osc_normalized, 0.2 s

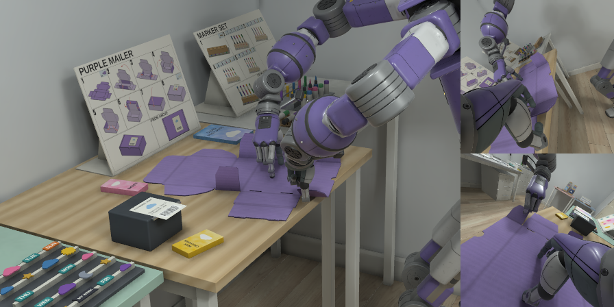R 453 12 796, -13 0 -99, 4 100 -1, 49, tips 16 2 124, 15 89 124, 6 43 74, -10 40 66. L 345 197 807, 3 -10 -100, -25 96 -10, 21, tips 16 -22 106, 17 -72 107, 6 -44 74, -10 -40 66. Base. Camera 42 1823 1548, 26 -90 -36, -96 -26 -5

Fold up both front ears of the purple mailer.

[0.000, 0.000, 0.000, 0.000, 0.000, 0.000, 0.03, -0.005, 0.009, -0.007, 0.000, 0.000, 0.000, 0.000, 0.000, 0.000, 0.000, 0.000, 0.000, -0.006, -0.076, 0.056, 0.000, 0.000, 0.000, 0.57, 0.000, 0.000, 0.000, 0.000, 0.000, 0.000, 0.000, 0.000, 0.000, 0.000, 0.000, 0.000, 0.000, 0.000, 0.000]
